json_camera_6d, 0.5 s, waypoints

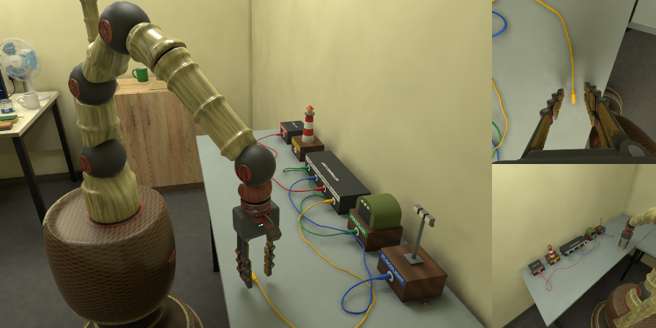R 26 250 833, 3 89 45, -90 22 -39, 44. Base. Camera 1452, -1 -89 -46
{"arm": {"position": [0.026, 0.250, 0.833], "rotation": [0.444, 0.393, -0.805, -0.895, 0.222, -0.386], "gripper": 0.044}, "base": [0.000, 0.000, 0.000]}

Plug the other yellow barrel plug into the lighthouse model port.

{"arm": {"position": [0.024, 0.263, 0.851], "rotation": [0.444, 0.393, -0.805, -0.896, 0.222, -0.386], "gripper": 0.026}, "base": [0.000, 0.000, 0.000]}
